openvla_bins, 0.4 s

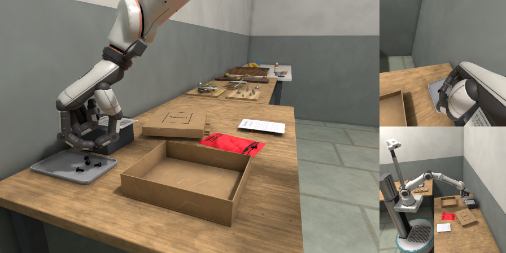R -208 51 539, 10 95 31, -95 18 -27, 0, tips 25 56 154, 26 76 156, 9 63 89, -14 60 80, -31 60 72. Base. Camera 283, 1 -95 -33

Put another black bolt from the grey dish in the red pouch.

162 113 134 118 184 119 0 128 128 128 128 128 128 128 128 128 128 128 128 128 128 128 128 128 128
